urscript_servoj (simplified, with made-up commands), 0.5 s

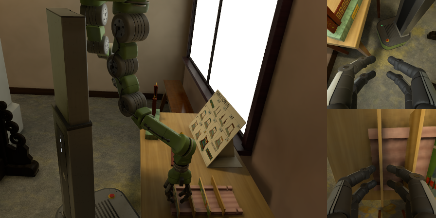R joints 77 -15 28 72 148 102 100, 152 -519 44, -1 0 -100, 88 -48 0, 22, tips 18 -19 147, 18 19 146, -18 19 147, -18 -19 146. L joints 51 15 39 30 130 148 50, 352 463 157, -17 -49 -85, -94 34 -1, 24, tips 19 20 146, 18 -20 147, -18 -20 146, -18 20 147. Torso joints 839. Base. Camera -408 -1144 842, 53 73 -43, 83 -55 8
right: servoj([1.3491, -0.2699, 0.4952, 1.2586, 2.5785, 1.7865, 1.7403])
right: rq_move(211)
right: set_thumb([0.018, -0.019, 0.147])
right: set_index([0.018, 0.019, 0.146])
right: set_middle([-0.018, 0.019, 0.147])
right: set_ring([-0.018, -0.019, 0.146])
left: servoj([0.8900, 0.2642, 0.6747, 0.5183, 2.2755, 2.5905, 0.8734])
left: rq_move(207)
left: set_thumb([0.019, 0.020, 0.146])
left: set_index([0.018, -0.020, 0.147])
left: set_middle([-0.018, -0.020, 0.146])
left: set_ring([-0.018, 0.020, 0.147])
set_torso([0.839])
set_base([0.000, 0.000, 0.0000])

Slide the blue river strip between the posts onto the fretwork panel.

right: servoj([1.3491, -0.2720, 0.4956, 1.2606, 2.5788, 1.7864, 1.7404])
right: rq_move(237)
right: set_thumb([0.018, -0.011, 0.147])
right: set_index([0.018, 0.012, 0.146])
right: set_middle([-0.018, 0.012, 0.147])
right: set_ring([-0.018, -0.012, 0.146])
left: set_thumb([0.019, 0.019, 0.147])
left: set_middle([-0.018, -0.019, 0.146])
set_base([0.000, 0.000, -0.0001])
